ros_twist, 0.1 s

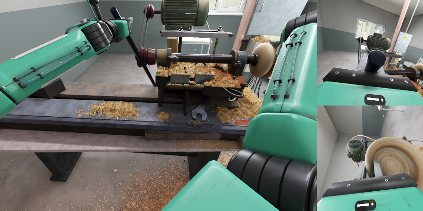R 324 -986 339, 98 -14 -13, -16 -19 -97, 21. L 694 -381 463, 52 -85 8, -85 -52 2, 23. Camera 115 -54 560, 59 -50 -63, -65 -76 0

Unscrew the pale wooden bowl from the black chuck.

right_twist: {linear: {x: -0.068, y: 0.074, z: -0.023}, angular: {x: -0.90, y: -0.93, z: 0.02}}
right_gripper: {position: 0.001}
left_twist: {linear: {x: 0.001, y: 0.002, z: 0.000}, angular: {x: 0.00, y: 0.00, z: 0.00}}
left_gripper: {position: 0.000}
